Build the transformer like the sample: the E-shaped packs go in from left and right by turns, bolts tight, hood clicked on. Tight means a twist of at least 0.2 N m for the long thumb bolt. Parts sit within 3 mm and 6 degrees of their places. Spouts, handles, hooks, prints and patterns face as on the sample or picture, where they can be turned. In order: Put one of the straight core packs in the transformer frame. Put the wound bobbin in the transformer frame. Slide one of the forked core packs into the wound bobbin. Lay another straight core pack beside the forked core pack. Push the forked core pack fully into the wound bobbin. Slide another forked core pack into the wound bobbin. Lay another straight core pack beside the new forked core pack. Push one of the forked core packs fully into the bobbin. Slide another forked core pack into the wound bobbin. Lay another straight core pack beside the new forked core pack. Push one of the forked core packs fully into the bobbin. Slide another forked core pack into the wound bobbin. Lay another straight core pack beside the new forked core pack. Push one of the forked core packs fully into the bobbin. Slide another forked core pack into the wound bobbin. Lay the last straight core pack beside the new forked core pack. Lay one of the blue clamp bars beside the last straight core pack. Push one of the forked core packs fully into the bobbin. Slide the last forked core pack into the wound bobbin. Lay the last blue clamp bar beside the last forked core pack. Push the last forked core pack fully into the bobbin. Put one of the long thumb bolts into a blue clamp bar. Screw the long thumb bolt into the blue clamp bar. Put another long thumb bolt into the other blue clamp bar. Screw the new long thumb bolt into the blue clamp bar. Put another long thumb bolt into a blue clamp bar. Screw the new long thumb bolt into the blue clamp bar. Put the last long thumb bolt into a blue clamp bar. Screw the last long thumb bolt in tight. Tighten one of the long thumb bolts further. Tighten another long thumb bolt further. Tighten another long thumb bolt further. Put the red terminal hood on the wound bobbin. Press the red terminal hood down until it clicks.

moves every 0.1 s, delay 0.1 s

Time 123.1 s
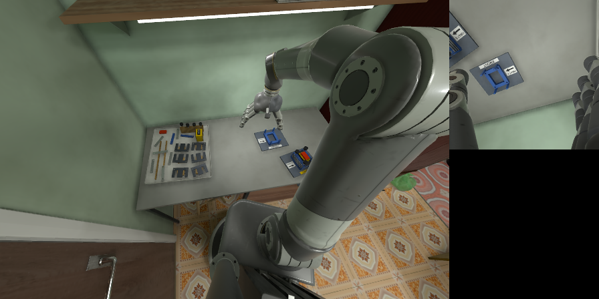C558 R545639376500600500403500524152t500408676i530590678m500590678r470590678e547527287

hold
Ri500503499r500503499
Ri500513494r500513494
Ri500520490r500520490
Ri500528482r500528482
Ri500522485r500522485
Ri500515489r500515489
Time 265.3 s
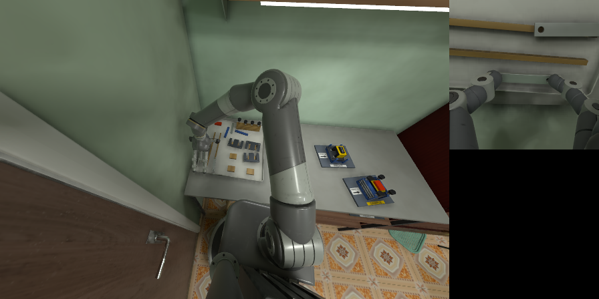C558 R468700370500600500486500401067t500456677i530628654m500546679r470626655e533565335

R501487500
R504478500500501500500
R507471500500503500500
R514472500500507500500
R522478499499510500500
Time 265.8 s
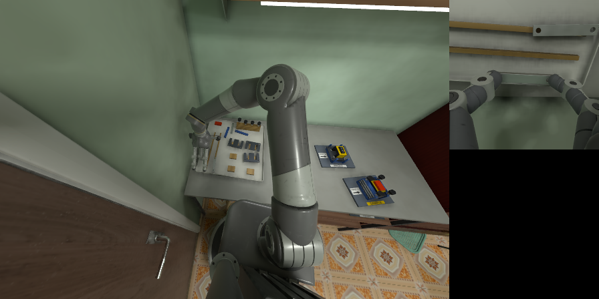C558 R470691370500600501484501401067t500456677i530628654m500546679r470626655e536560331

R532487500499514500500
R542494501500519500500
R551498500500523500500
R558499500500526500500
R562499500499528500500
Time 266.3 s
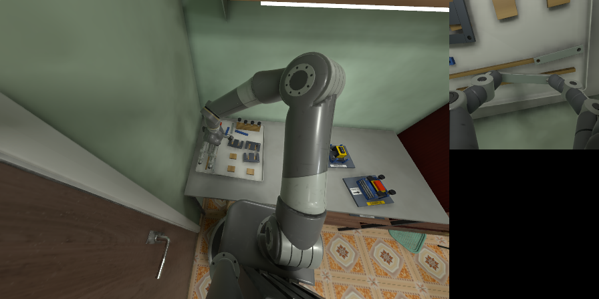C558 R490685370500600500454500411067t500456677i530628654m500546679r470626655e547550323

R562499500499528500500
R562500500500528499500
R562500499500528499500
R562500500500528500500
R562500500500528500500
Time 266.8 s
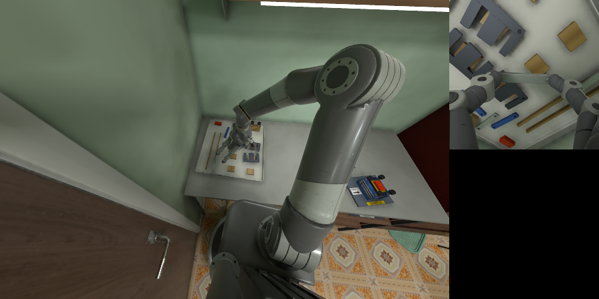C558 R525685370500600500414500449067t500456677i530628654m500546679r470626655e561543313

R563500500499528499500
R562500500499528499500e522498489
R562500500500528499500
R562500500500527499500
R562499500500528499500
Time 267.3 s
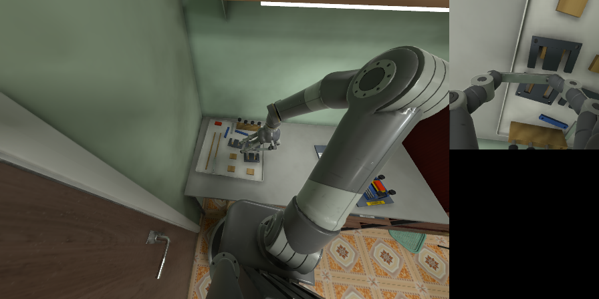C558 R560685370500600499400500501067t500456677i530628654m500546679r470626655e572541306

R561500500500528500500
R562500500500527500500
R563500500500528499500
R561500500500528499500
R561500500500528499500
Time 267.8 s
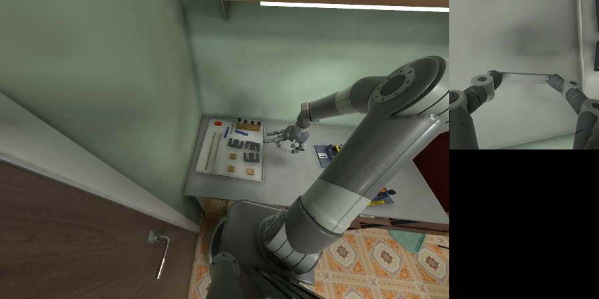C558 R594685370500600499416500554067t500456677i530628654m500546679r470626655e583544304

R562500500501528499500
R562500500501528499500
R562500499500527499500
R561500500500527500500
R558500500500526499500
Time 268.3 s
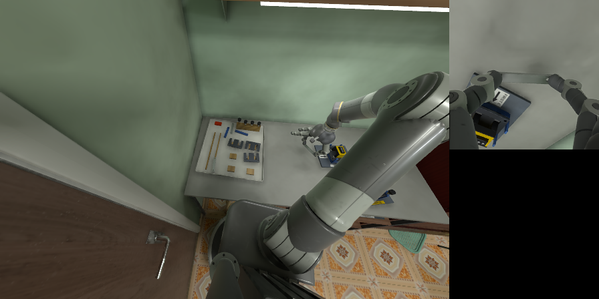C558 R629685370500600500456500590067t500456677i530628654m500546679r470626655e594551304

R553499500500524499500
R544499500501520499500
R534500500501515499500
R522500500500510499500
R513500500500506499500
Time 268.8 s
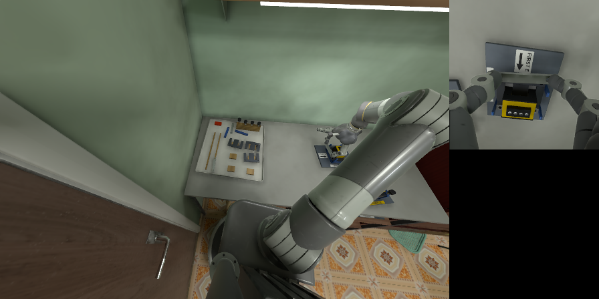C558 R656685370500600500497500600067t500456677i530628654m500546679r470626655e603561307

hold
R501499500
hold
hold
R498507499500502500500
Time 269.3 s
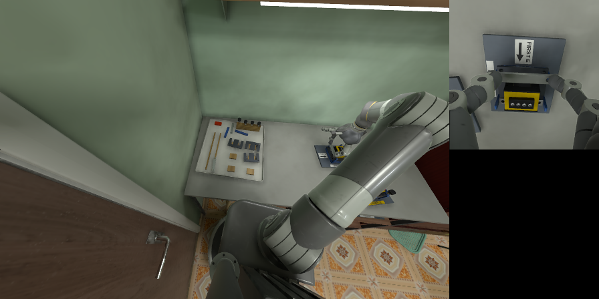C558 R660685370500600500503500600067t500456677i530628654m500546679r470626655e604563308

R497514499500504501500
R499516500500503501500
R502513500
R503507499
R504502500
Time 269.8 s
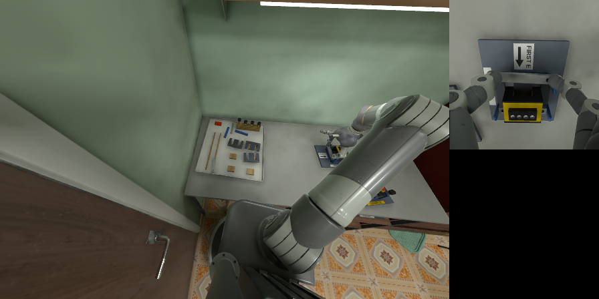C558 R660691369499600500507500600067t500456677i530628654m500546679r470626655e605566309

R503500501
R501500502
R500500502
R500500502
hold
